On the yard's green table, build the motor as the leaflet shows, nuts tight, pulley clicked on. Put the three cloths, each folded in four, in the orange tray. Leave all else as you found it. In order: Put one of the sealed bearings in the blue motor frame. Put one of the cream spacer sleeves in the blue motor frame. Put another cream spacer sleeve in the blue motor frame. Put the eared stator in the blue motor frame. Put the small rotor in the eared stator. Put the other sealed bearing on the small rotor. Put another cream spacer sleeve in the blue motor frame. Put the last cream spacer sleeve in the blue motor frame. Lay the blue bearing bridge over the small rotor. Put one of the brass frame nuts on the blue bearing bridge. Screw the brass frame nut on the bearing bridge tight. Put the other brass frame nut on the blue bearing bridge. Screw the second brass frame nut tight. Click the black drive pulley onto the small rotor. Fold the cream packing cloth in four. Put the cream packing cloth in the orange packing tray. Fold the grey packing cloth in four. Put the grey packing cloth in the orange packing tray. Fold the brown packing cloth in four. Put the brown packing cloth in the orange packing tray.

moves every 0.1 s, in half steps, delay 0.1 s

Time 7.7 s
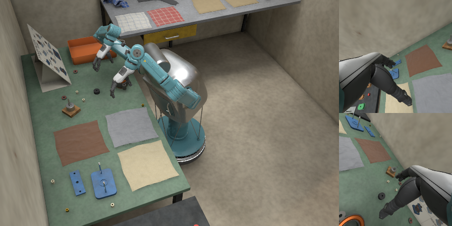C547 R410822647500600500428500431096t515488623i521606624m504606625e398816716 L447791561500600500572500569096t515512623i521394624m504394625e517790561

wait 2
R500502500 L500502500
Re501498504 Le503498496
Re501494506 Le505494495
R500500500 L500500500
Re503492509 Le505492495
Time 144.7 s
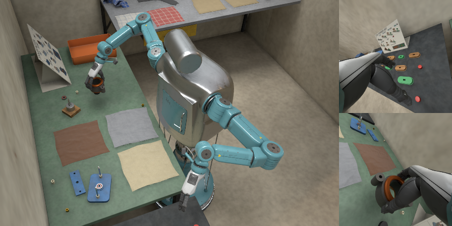C547 R399833608500600500437500423083t514497625i522595626m504595626e466764672 L536807418500600500536500593096t515512623i521394624m504394625e617771451

B500500565
B500500559
B500500551
B500500540
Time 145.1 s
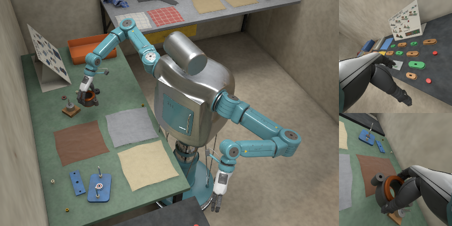C547 R394833584500600500451500413083t514497625i522595626m504595626e451764660 L561807420500600500520500598096t515512623i521394624m504394625e633771464

B500500528
B500500516
hold
hold
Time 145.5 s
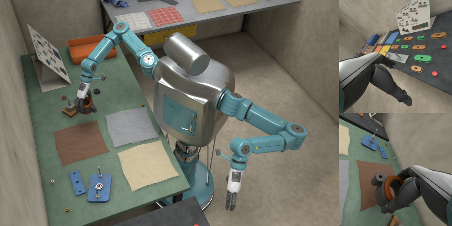C547 R393833573500600500457500410083t514497625i522595626m504595626e442764651 L572807421500600500512500599096t515512623i521394624m504394625e642771473

hold
Rt502550496i498462497m502477498
hold
hold
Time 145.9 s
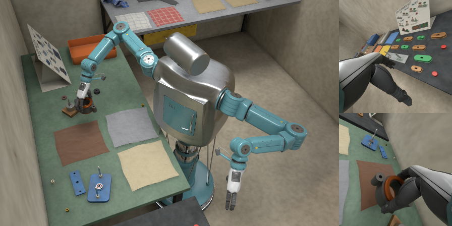C547 R393833573500600500457500410083t515497625i522595626m504595626e442764651 L571807421500600500512500599096t515512623i521394624m504394625e642771473

R503488492500502500500
R504488485500504500500
R506488475500506500500
R507490467500510502500
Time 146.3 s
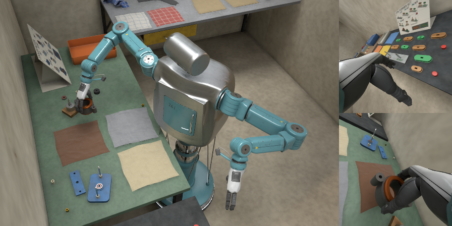C547 R393833571500600500455500411083t514496625i522594626m504594626e441764651 L571807421500600500512500599096t515512623i521394624m504394625e642771473

R509490457500512502500
R512488449500514500500
R511486441500516500500t503551495m501479497
R512488435500518500500
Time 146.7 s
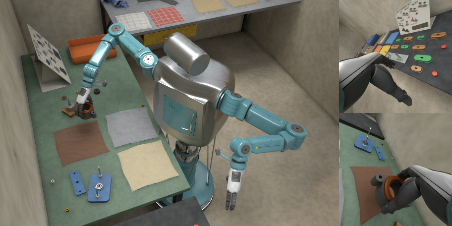C547 R395833562500600501447501415083t514496625i522594626m504594626e436765647 L571807421500600500512500599096t515512623i521394624m504394625e642771473

R513488431500520502500
R515488430500520502500
R515488430498520500500
R515488431498520500500
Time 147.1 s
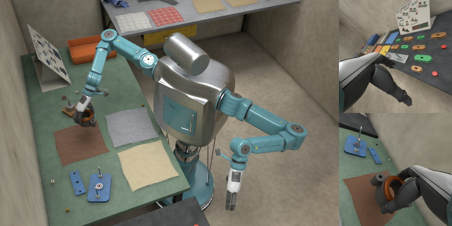C547 R398833547500600501436501423083t515496625i522594626m504594626e427769638 L571807421500600500512500599096t515512623i521394624m504394625e642771473

R515488433500520502500
R515488431500520502500
R517488432500520500500
R517488432500520500500
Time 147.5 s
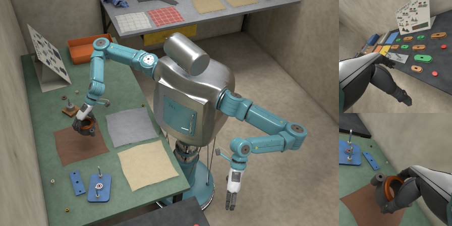C547 R401833531500600501424500435083t515496625i522594626m504594626e415775619 L571807421500600500512500599096t515512623i521394624m504394625e642771473

R519488432500520500500e469514416
R519488432498520502500e475512413
R521488434500520502500e481514414
R521490434500518500500e486510411
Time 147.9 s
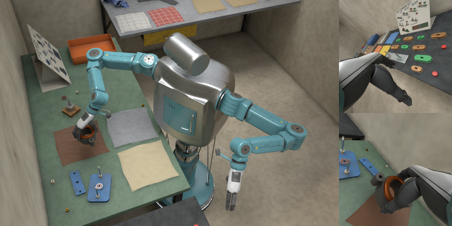C547 R405832516500600500415500448083t515496625i522594626m504594626e409779601 L571807421500600500512500599096t515512623i521394624m504394625e642771473

R523490435500518500500e492510410
R523488433500520500500e498512409
R523488433500520500500e504510410
R524490435500520502500e508504412
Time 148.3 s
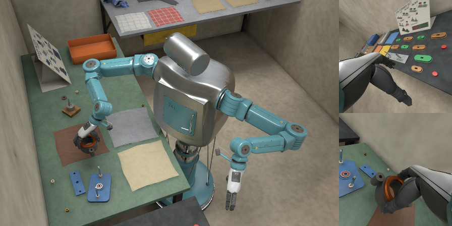C547 R409833504501600501409501459083t515496625i522594626m504594626e409781586 L571807421500600500512500599096t515512623i521394624m504394625e642771473

R524490435498518502500e513502415
R524490435498518502500e519504416
R524488437500520500500e523502417
R526488437500520500500e529502418
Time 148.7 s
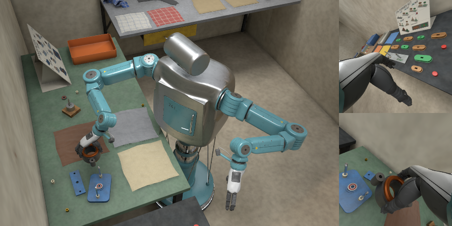C547 R413833490500600500404500472083t515496625i522594626m504594626e412783568 L571807421500600500512500599096t515512623i521394624m504394625e642771473

R528490436500520500500e535500420
R528490438500518502500e539500423
R525490443500516502500e539498431
R522490451500516500500e537496443
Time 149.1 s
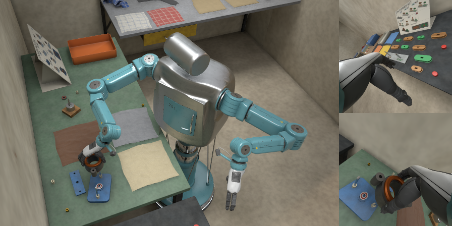C547 R419833476500600501401500486083t515496625i522594626m504594626e419784551 L571807421500600500512500599096t515512623i521394624m504394625e642771473

R518488460498512500500e532494452
R515488468498510502500e528498462
R512488476500508502500e523496471
R509488483500506500500e517494480
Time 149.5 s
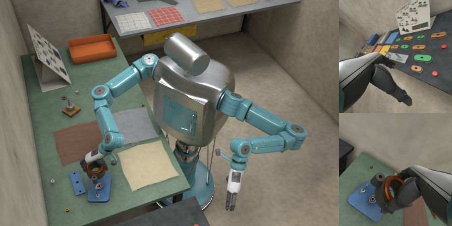C547 R423834467500600500400500496083t515496625i522594626m504594626e428784539 L571807421500600500512500599096t515512623i521394624m504394625e642772473

R505488493e507494491
Re500494498
Rt503550496
hold
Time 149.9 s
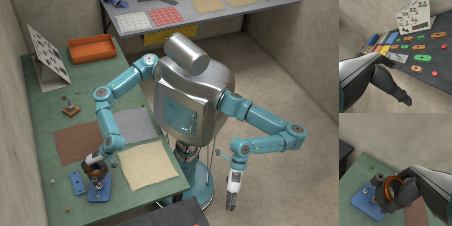C547 R423834466500600500400500498083t515496625i522594626m504594626e429784537 L571807421500600500512500599096t515512623i521394624m504394625e642772473

hold
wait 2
R502486502
hold
hold
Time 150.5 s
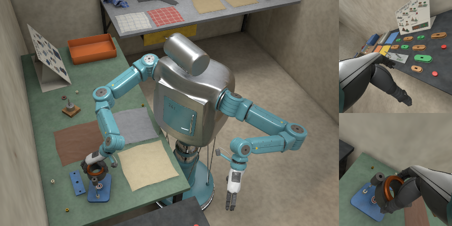C547 R423833466500600500400500497083t516496625i522594626m504594626e429784537 L571807421500600500512500599096t515512623i521394624m504394625e642772473

hold
R502492500
R500494500502500500500
R500498500504500503500t501550496
R500500502
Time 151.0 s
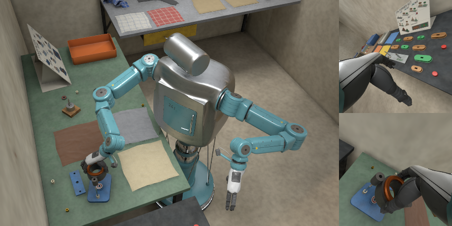C547 R423834466500600501400500497083t516496625i522594626m504594626e429784537 L571807421500600500512500599096t515512623i521394624m504394625e642772473

R500506502502500502500
R500508502504500503500
R500508500
R502506500e502500498
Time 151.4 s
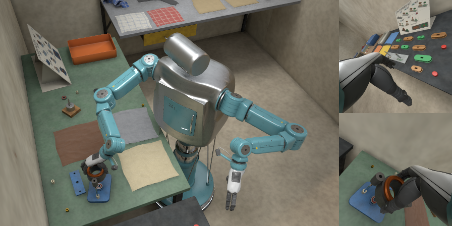C547 R423837466498600503400498498083t516496625i522594626m504594626e430786536 L571807421500600500512500599096t515512623i521394624m504394625e642772473

R502502502
R502498502
hold
hold
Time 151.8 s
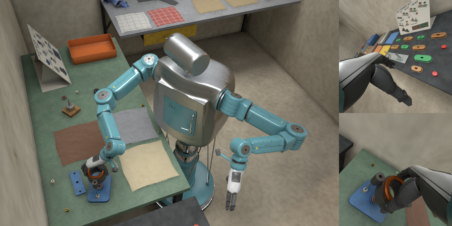C547 R423840466498600503400498497083t516496625i522594626m504594626e431787536 L571807421500600500512500599096t515512623i521394624m504394625e642772473

hold
R502488500t500549496
R502490500
R502492500
R502494500
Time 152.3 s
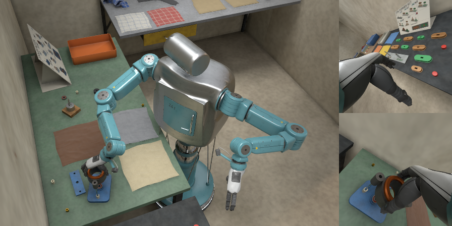C547 R423841466498600503400498497083t515496625i522594626m504594626e431787536 L571807421500600500512500599096t515512623i521394624m504394625e642772473

hold
R502492500
R502492500
R502494502
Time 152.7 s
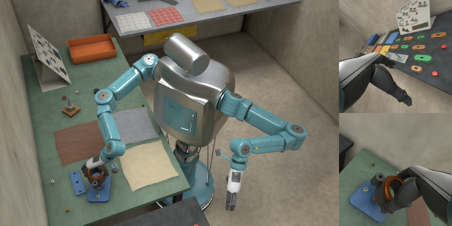C547 R423842466498600503400498497083t515496625i522594626m504594626e431787536 L571807421500600500512500599096t515512623i521394624m504394625e642772473

hold
R500492502
R502492500
R502492500
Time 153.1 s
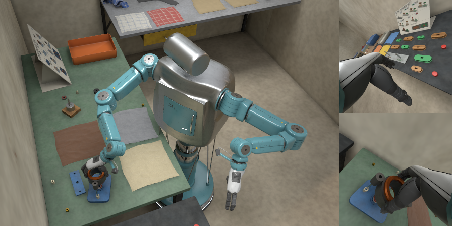C547 R422843466498600503400498497083t515496625i522594626m504594626e431788536 L571807421500600500512500599096t515512623i521394624m504394625e642772473

R502492500
R502494500
R502494500
R502494500
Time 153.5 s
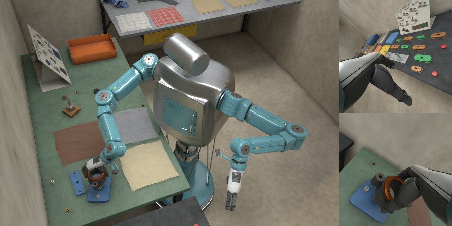C547 R423844466498600503400498497083t515496625i522594626m504594626e431789536 L571807421500600500512500599096t515512623i521394624m504394625e642772473

R502494500
R502496500
R502496500
R502496500
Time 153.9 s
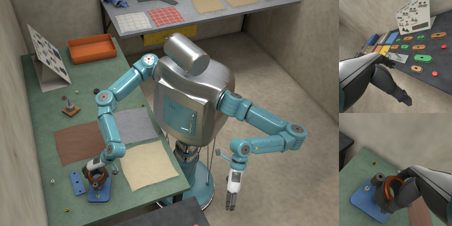C547 R423845466498600503400498498083t515496625i522594626m504594626e431789536 L571807421500600500512500599096t515512623i521394624m504394625e642772473

R502496500
R502498502
R502500500
R502502500
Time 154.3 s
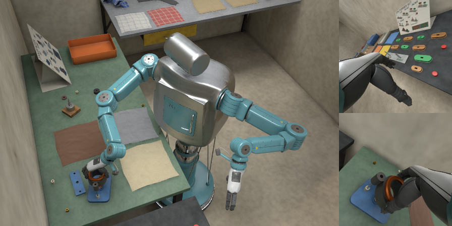C547 R422846466498600503400498498083t515496625i522594626m504594626e432790536 L571807421500600500512500599096t515512623i521394624m504394625e642772473

R502488500
hold
Rt503556493i499465497m500481497
hold
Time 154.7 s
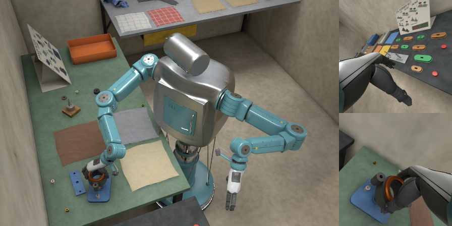C547 R423847466498600503400498497083t515497625i522594626m504594626e432790536 L571807421500600500512500599096t515512623i521394624m504394625e642772473

hold
hold
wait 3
R500488500500502500500
hold
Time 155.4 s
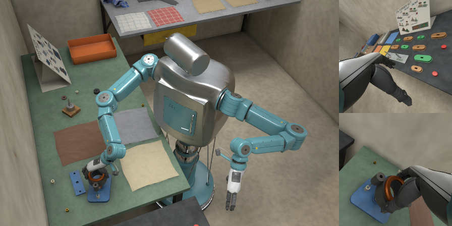C547 R423847466498600503400498497082t515497625i523594626m504595626e432790536 L571807421500600500512500599096t515512623i521394624m504394625e642772473

hold
R502488500502500500500
hold
R502490500502500500500
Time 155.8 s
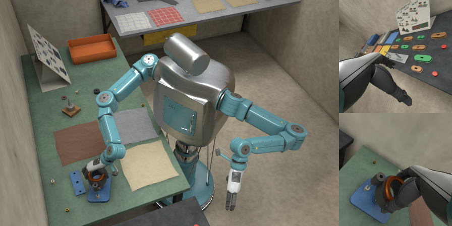C547 R422847466498600504400498498082t515497625i523594626m504595626e432790536 L571807421500600500512500599096t515512623i521394624m504394625e642772473

R502490500504500501500
R502490500
R502490498504500501500
R500490498
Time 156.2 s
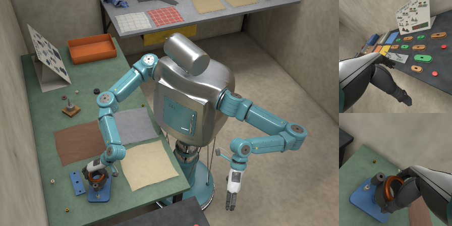C547 R423847466498600506400498498082t515497625i523594626m504595626e433790535 L571807421500600500512500599096t515512623i521394624m504394625e642772473

R500490500
R500492500500500500500
R502494500
R502496500
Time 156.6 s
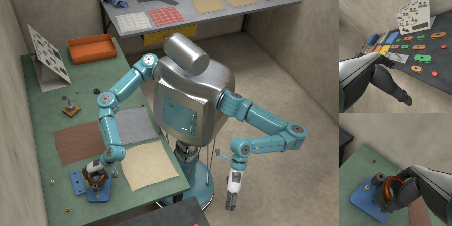C547 R422848466498600507400498498082t516497625i523594626m504595626e434790534 L571807421500600500512500599096t515512623i521394624m504394625e642772473

R502496500
R502494502
R502492500
hold
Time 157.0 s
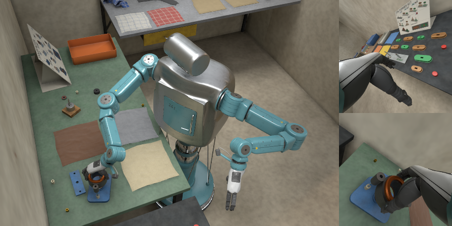C547 R422849466498600507400498498082t516497625i523594626m504595626e434791534 L571807421500600500512500599096t515512623i521394624m504394625e642772473

hold
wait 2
R502492502
R502494502
R502498502
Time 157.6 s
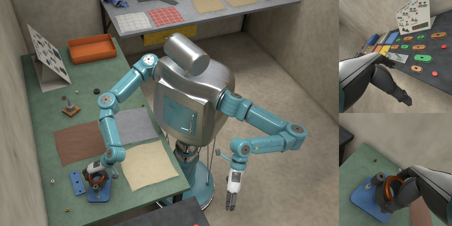C547 R423850466498600507400498498082t516497625i523594626m504595626e434791534 L571807421500600500512500599096t515512623i521394624m504394625e642772473

R500498500
R502500500
R502498500
R502500500
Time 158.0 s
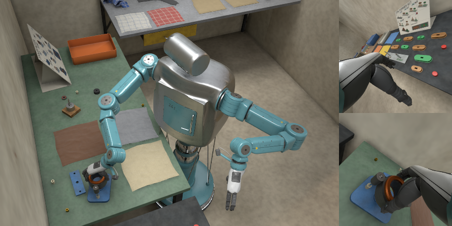C547 R422852466498600507400498498082t516497625i523594626m504595626e435793534 L571807421500600500512500599096t515512623i521394624m504394625e642772473

R502500500
R502500500t503554494i497464497m502480497
R500498500
R500500500
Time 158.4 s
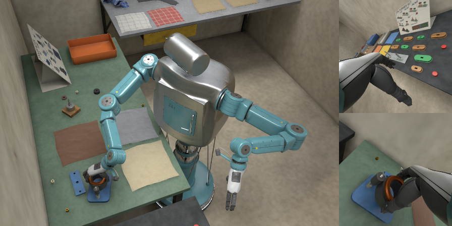C547 R422855466498600507400498498083t516497625i522594626m504595626e435794534 L571807421500600500512500599096t515512623i521394624m504394625e642772473

R502500500
R502500500
R502500500
R502500500
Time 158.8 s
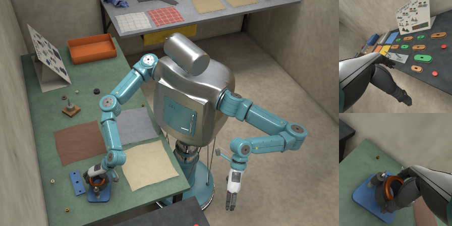C547 R422857466498600507400498498083t516497625i522594626m504595626e436795534 L571807421500600500512500599096t515512623i521394624m504394625e642772473

R502500500
R500500500
R502498500
R502496500
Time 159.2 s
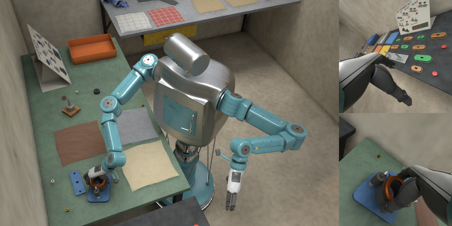C547 R422860466498600507400498498083t516497625i522594626m504595626e437796534 L571807421500600500512500599096t515512623i521394624m504394625e642772473

R502494500
R502494500
R502494500
hold
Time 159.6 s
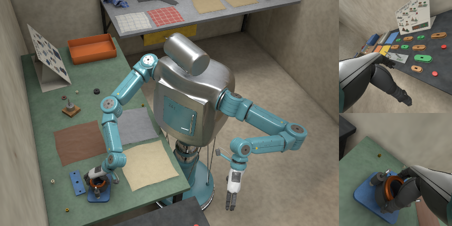C547 R423861466498600507400498498083t516497625i522594626m504595626e437797534 L571807421500600500512500599096t515512623i521394624m504394625e642772473

R500492500
R500494500
R502494502
R502496502
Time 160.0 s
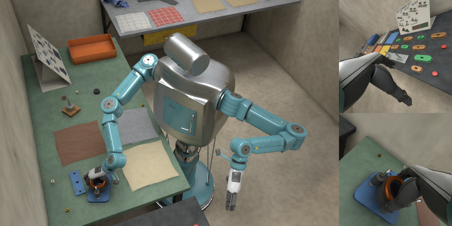C547 R422861466498600507400498498083t516497625i522594626m504595626e438797534 L571807421500600500512500599096t515512623i521394624m504394625e642772473

R502498502
R502500500
R502502500
R500490500
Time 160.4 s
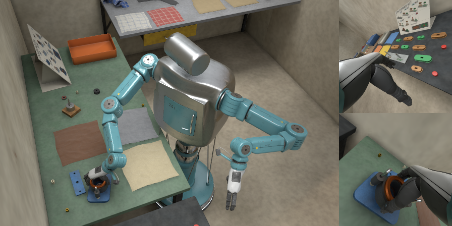C547 R422861466498600507400498498083t516497625i522594626m504595626e438797534 L572807421500600500512500599096t515512623i521394624m504394625e642772473

hold
R500490500
hold
hold
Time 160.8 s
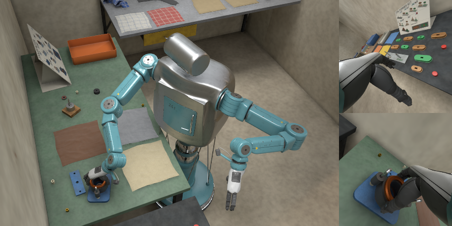C547 R422861466498600508400498498083t516497625i522594626m504595626e438797534 L571807421500600500512500599096t515512623i521394624m504394625e642772473

hold
hold
R502500500t501542498i498473499m501485498
Rt500514502i499491501m500495500
Rt500499500i500501500m500501500
